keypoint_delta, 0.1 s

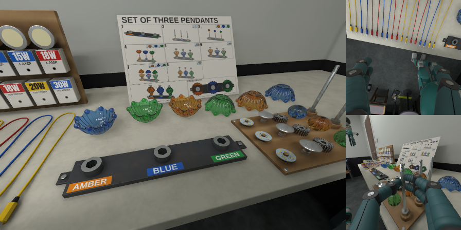R 447 128 251, -90 0 44, 44 0 90, 3, tips 0 -11 145, 12 9 146, -12 9 146. L -424 -51 13, 0 100 0, 93 0 37, 126, tips 0 75 145, 12 -74 147, -12 -74 147. Base. Head -18 32. Camera 241, 0 53 85, 100 0 0

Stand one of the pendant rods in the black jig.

R500493500502500504498500496t500510496i500492497m500492497 B500500500
